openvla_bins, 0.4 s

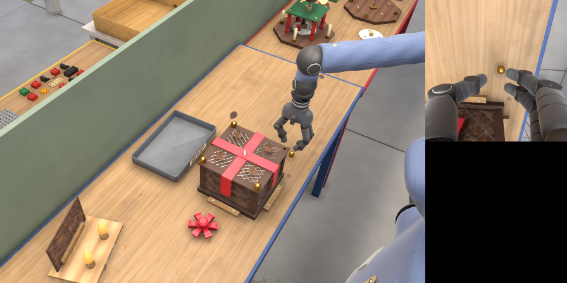R 291 -2 1520, -3 70 71, 85 39 -35, 32, tips 0 -28 176, 15 26 178, -15 26 178. Base. Camera 1161, 2 -70 -72

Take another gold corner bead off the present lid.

109 80 79 128 128 128 53 128 128 128 128 128 128 128 128 128 128 128 128
